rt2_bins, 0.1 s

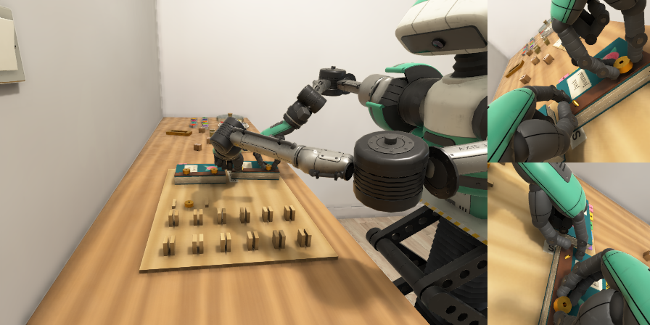R 450 -234 52, -1 0 -100, 95 -31 0, 13, tips 15 33 124, 24 61 125, 6 60 124, -10 43 56, -22 42 51. L 559 -204 23, -3 -26 -97, 8 96 -26, 0, tips 33 -78 95, 29 -110 121, 5 -40 64, -10 -37 58, -22 -38 54. Base. Camera 626 559 330, -12 -94 -32, -99 11 3

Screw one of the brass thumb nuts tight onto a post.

0 128 128 128 129 128 87 255 128 128 128 128 128 128 128 128 128 128 128 128 128 128 128 128 128 128 128 128 128 255 128 128 128 128 128 128 128 128 128 128 128 128 128 128 128 128 128 128
